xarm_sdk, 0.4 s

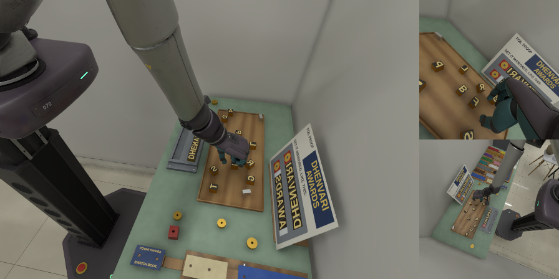R 532 124 72, -1 1 -100, 97 25 -1, 21, tips 15 22 124, 15 72 126, 6 43 74, -10 41 66, -22 39 60. Base. Camera 546 -294 610, -14 67 -73, 98 22 1
arm.set_servo_cartesian([532.2, 123.9, 71.9, -179.6, -0.8, 104.6])
arm.set_gripper_position(186)
arm.move_thumb(14.7, 21.7, 124.4)
arm.move_index(14.8, 72.2, 125.7)
arm.move_middle(6.3, 43.1, 73.9)
arm.move_ring(-10.0, 40.7, 65.6)
arm.move_little(-21.6, 38.7, 59.5)
base.move(0.0, 0.0, 0.0)

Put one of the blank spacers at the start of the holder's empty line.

arm.set_servo_cartesian([588.1, 56.9, 56.8, -180.1, -0.3, 108.5])
arm.set_gripper_position(187)
arm.move_thumb(14.6, 21.1, 124.4)
arm.move_index(14.6, 72.1, 125.7)
arm.move_middle(6.1, 43.2, 73.9)
arm.move_little(-21.3, 38.7, 59.6)
